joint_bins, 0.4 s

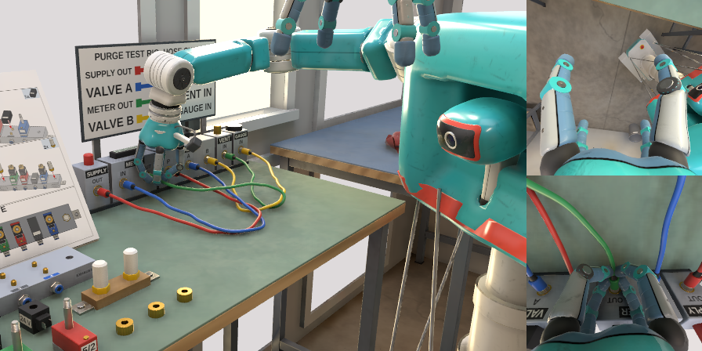R joints 56 74 -56 95 76 -84 46, 491 -449 46, 10 -15 -98, 97 -21 13, 11, tips 0 -9 121, 9 0 121, 0 15 123, -15 0 123. L joints 125 58 -83 98 -53 97 -22, 391 150 357, 0 0 -100, 0 -100 0, 126, tips 0 73 123, 73 0 123, 0 -73 123, -73 0 123. Torso joints 386. Base. Camera 624 591 392, -31 -90 -31, -95 31 3

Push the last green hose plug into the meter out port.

129 128 128 124 129 128 124 0 128 128 128 128 128 128 128 128 128 128 128 128 128 128 128 128 128 128 128 255 128 128 128 128 128 128 128 128 128 128 128 128 128 128 128 128
